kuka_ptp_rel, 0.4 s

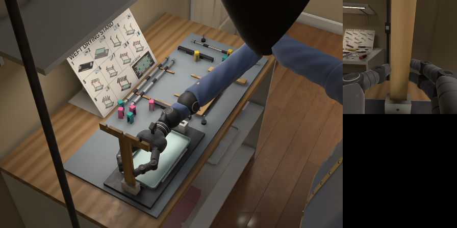R joints 74 42 -96 109 5 16 163, 744 137 140, 12 99 -3, 99 -12 -1, 34, tips 0 -29 176, 15 28 177, -15 28 177. Torso joints 628. Base. Camera 248 908 1318, 29 -64 -71, -91 -41 0

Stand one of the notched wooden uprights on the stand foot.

GRIP(42.2)
SET_thumb({thumb_x 0.0, thumb_y -27.3, thumb_z 9.3})
SET_index({index_x 0.0, index_y 23.1, index_z 6.2})
SET_middle({middle_x 0.0, middle_y 23.2, middle_z 6.1})
